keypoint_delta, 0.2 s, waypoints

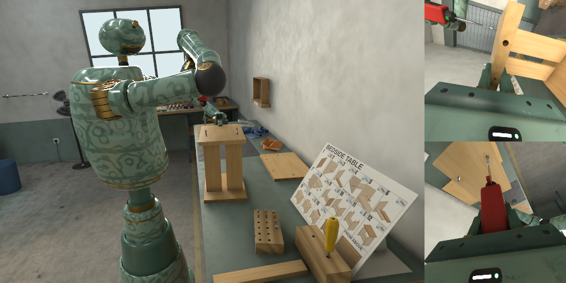R -47 111 1031, 15 87 47, -95 0 30, 42. L 21 333 1180, 0 0 -100, 0 100 0, 18. Base. Camera 1443, -2 32 95, 100 7 0

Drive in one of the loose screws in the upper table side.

R500512496462500512539500488 L500501500500483500500519500 B500500500
